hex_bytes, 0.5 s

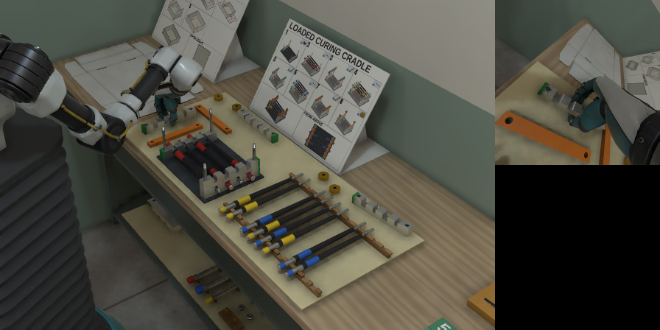R -241 1106 1744, 0 100 0, -58 0 81, 33, tips 15 23 124, 23 71 125, 6 71 125, -10 41 66, -21 39 60. Base. Camera 1138, 0 59 81, 100 0 0

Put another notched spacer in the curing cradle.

7F97FF81F800800800BF47FF8398008007D38008007D3801800800800800800800800800800
